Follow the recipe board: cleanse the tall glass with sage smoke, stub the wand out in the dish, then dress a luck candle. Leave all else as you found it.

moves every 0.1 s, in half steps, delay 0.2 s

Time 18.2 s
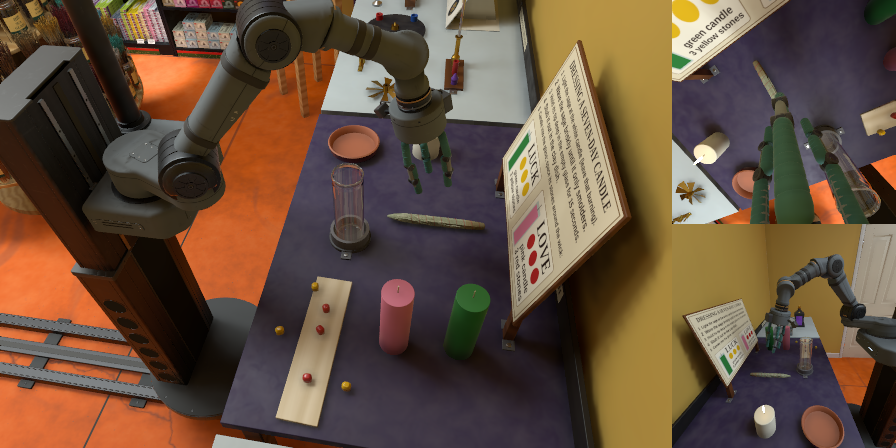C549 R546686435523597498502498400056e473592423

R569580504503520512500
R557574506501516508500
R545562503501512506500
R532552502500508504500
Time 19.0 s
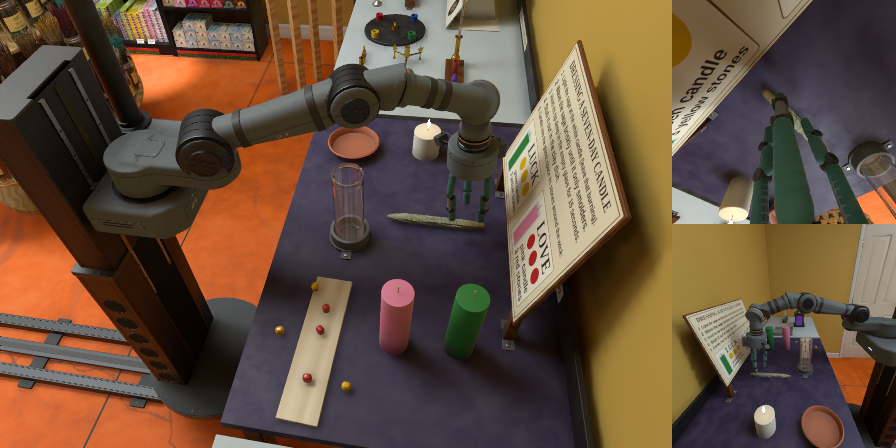C549 R568713436508600499482500402056e503628433

hold
hold
R502512500
R506524501
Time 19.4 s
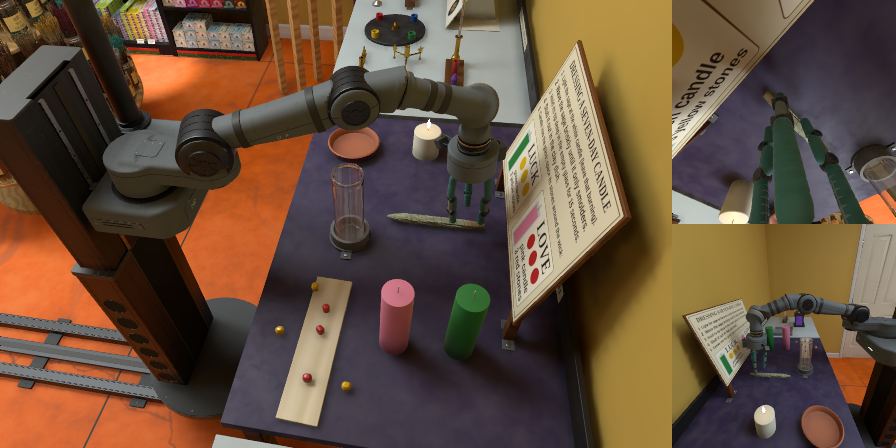C549 R568714436509600499481500402056e504630433

R506534501500498500500
R506536501
R504532498
R504522500
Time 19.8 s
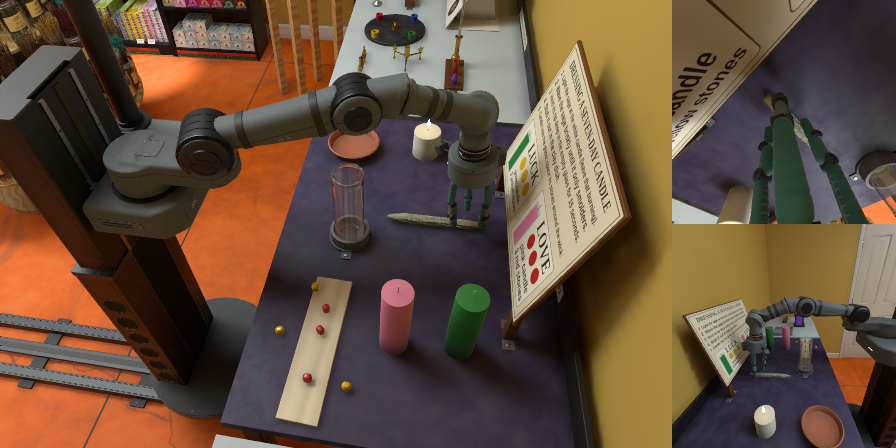C549 R569719436508600499482500402056e505633433

R502516500
R502514500
hold
R500504500
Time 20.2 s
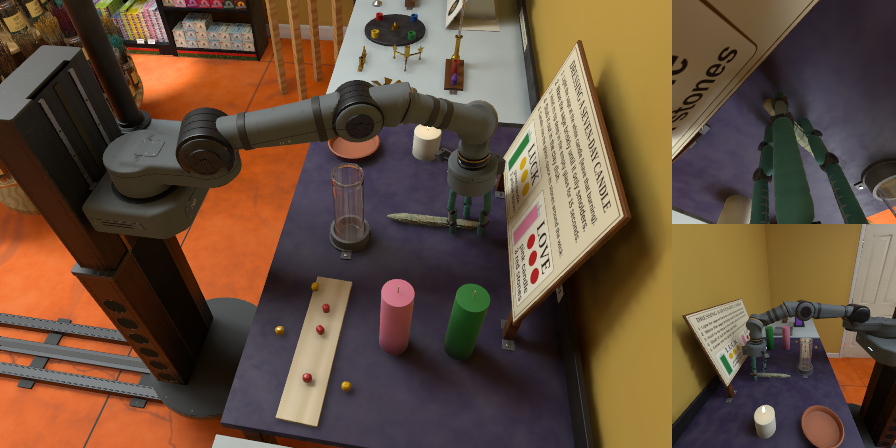C549 R569724436508600499482500402056e506637433

R500502500
R500502500500500500473
hold
hold
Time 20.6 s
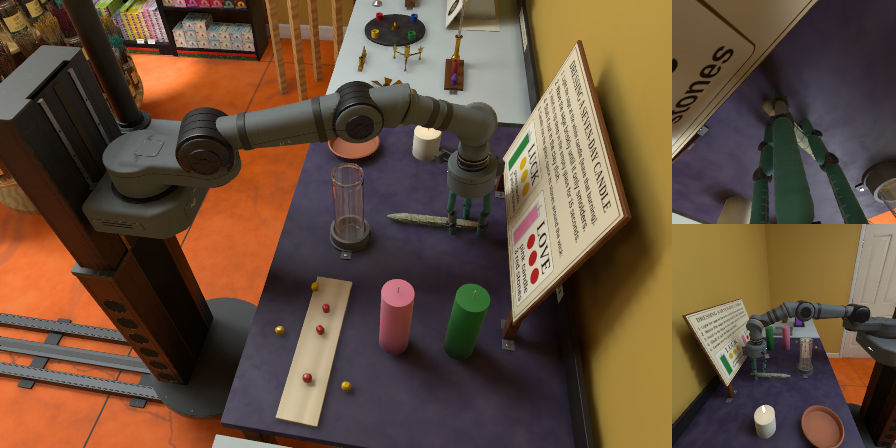C549 R569724436509600499482500402056e506638433

hold
hold
hold
hold
